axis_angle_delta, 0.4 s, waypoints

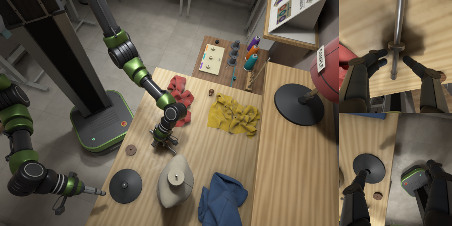R 659 -135 125, 10 1 -100, -58 -81 -7, 126, tips 0 -75 146, 12 74 147, -12 74 147. L 600 246 29, -6 -1 -100, 26 -97 0, 33, tips 0 25 145, 12 -25 146, -12 -25 146. Camera 863 104 926, -37 25 -89, 52 86 3

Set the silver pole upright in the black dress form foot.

right position: 0.0 0.0 0.0; rotation: 0.00 -1.00 -0.06 0.1
left position: 0.0 0.0 -0.7; rotation: 0.17 -0.97 -0.17 0.2; gripper: 1.7; thumb: 0.0 -1.0 -0.3; index: 0.0 0.9 -0.2; middle: 0.0 0.9 -0.2
